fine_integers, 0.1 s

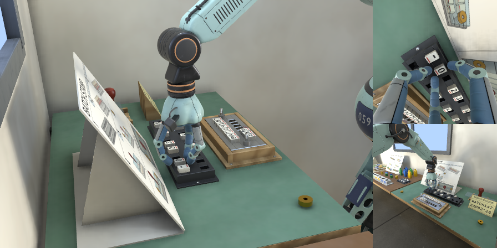R 624 51 861, 0 0 -100, 44 -90 0, 30, tips 0 -15 146, 33 19 147, -13 8 146. Base. Camera 880 904 1307, -27 -88 -38, -95 32 -5
62363,5072,86145,30585,7141,65,2970,0,-1540,14621,3275,1879,14683,-1338,759,14619,0,0,0

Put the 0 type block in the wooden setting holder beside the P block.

62364,5073,86145,30584,7139,83,2633,0,-1240,14621,2975,1679,14683,-1138,659,14619,0,1,0
